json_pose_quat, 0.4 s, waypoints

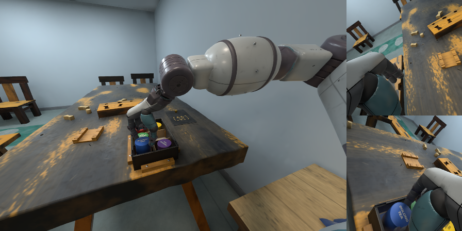R 591 -158 1075, 0 1 -100, 88 48 0, 31, tips 22 23 153, 21 93 155, 9 56 79. L 650 250 1286, 0 0 -100, -100 0 0, 119, tips 21 14 152, 30 -130 154, 6 -130 154. Base. Head -34 24. Camera 240 -52 1324, 76 -51 -41, -56 -83 0
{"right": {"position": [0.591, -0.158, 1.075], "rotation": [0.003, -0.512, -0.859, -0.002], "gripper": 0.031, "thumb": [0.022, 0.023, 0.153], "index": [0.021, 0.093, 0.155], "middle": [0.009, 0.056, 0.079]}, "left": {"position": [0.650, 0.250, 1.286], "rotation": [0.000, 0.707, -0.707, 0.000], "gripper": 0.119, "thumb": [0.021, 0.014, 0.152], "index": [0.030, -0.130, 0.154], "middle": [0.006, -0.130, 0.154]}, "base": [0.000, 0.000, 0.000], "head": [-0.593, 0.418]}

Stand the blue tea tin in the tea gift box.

{"right": {"position": [0.591, -0.159, 1.072], "rotation": [0.003, -0.511, -0.860, -0.002], "gripper": 0.016, "thumb": [0.023, 0.034, 0.151], "index": [0.023, 0.082, 0.154]}, "left": {"position": [0.649, 0.251, 1.286]}}
